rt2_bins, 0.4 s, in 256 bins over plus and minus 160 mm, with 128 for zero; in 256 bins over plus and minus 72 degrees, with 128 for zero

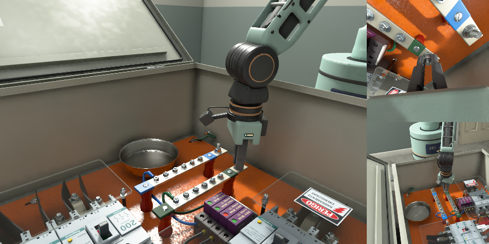R 636 -60 693, 0 0 -100, -63 -78 0, 12. Camera 1042 218 1005, -61 -69 -39, -76 65 2

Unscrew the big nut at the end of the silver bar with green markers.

0 128 128 128 128 128 212 229
